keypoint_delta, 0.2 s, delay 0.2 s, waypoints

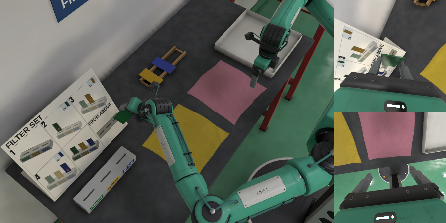R 362 1061 884, 0 100 0, 59 0 81, 110. L -148 1101 739, -57 71 43, 73 67 -15, 50. Base. Camera 1267, 0 83 56, 100 0 0

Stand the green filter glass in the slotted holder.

R500500501501499499501499499 L472499442498490514503513484 B500500500
